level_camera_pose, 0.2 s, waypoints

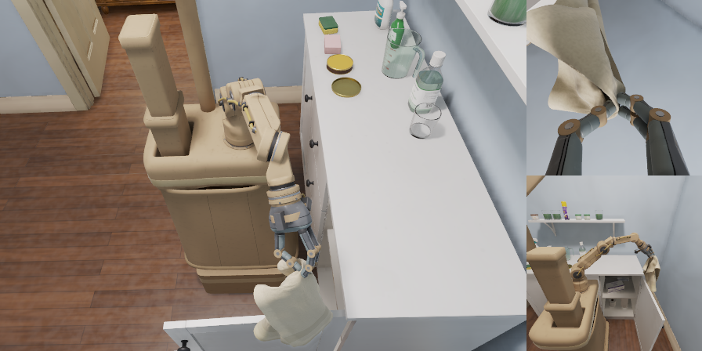R 42 629 272, 19 67 -72, 87 -45 -18, 0, tips 0 -5 119, 10 9 122, -10 10 123. Camera 1749, -3 79 61, 100 4 0
R510657318519567428587455482000t500500500i500500500m500500500

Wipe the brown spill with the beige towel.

R510657318519567428588455482000t500518488i500482491m500480490
